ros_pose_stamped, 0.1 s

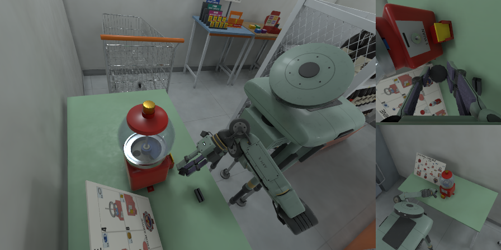R 584 50 903, 68 1 -73, -71 25 -66, 38. Base. Camera 813 292 1462, -42 -56 -72, -89 40 21
pose: {position: {x: 0.5841, y: 0.0504, z: 0.9029}, orientation: {x: -0.571, y: 0.734, z: -0.224, w: 0.292}}
gripper: {position: 0.0378}
base: {forward: 0.0000, left: 0.0000, turn_left: 0.000}

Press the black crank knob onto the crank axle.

pose: {position: {x: 0.5792, y: 0.0355, z: 0.9039}, orientation: {x: -0.481, y: 0.797, z: -0.188, w: 0.314}}
gripper: {position: 0.0299}
base: {forward: 0.0000, left: -0.0002, turn_left: 0.000}
